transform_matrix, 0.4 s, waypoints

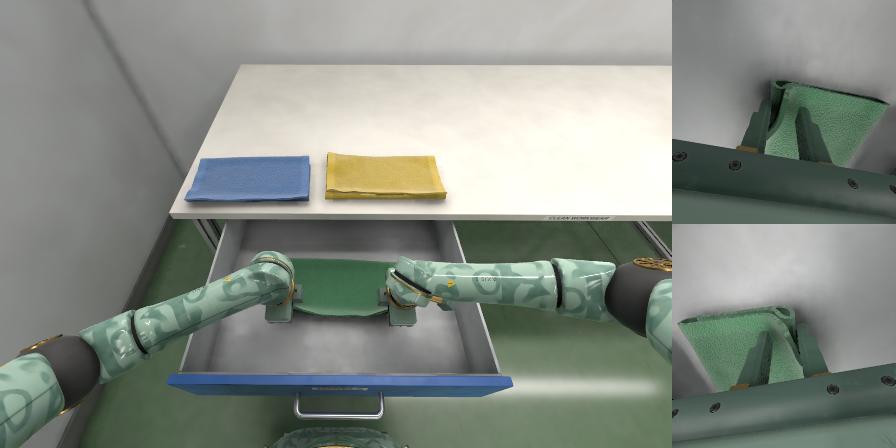R 414 -131 676, 17 0 -99, -99 1 -17, 28. L 422 113 677, 18 -1 -98, 98 0 18, 28. Base. Head 0 52. Camera 159 0 1322, 62 0 -79, 0 -100 0
right matrix: -0.006 -0.986 0.169 0.414 -1.000 0.007 0.005 -0.131 -0.006 -0.169 -0.986 0.676; gripper: 0.028
left matrix: 0.001 0.984 0.179 0.422 1.000 0.001 -0.012 0.113 -0.012 0.179 -0.984 0.677; gripper: 0.028
base: 0.000 0.000 0.000
head: -0.001 0.908

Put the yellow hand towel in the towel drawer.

right matrix: -0.007 -0.991 0.133 0.404 -1.000 0.007 0.005 -0.131 -0.006 -0.133 -0.991 0.675
left matrix: 0.001 0.989 0.146 0.411 1.000 0.001 -0.012 0.113 -0.012 0.146 -0.989 0.676
head: -0.003 0.908
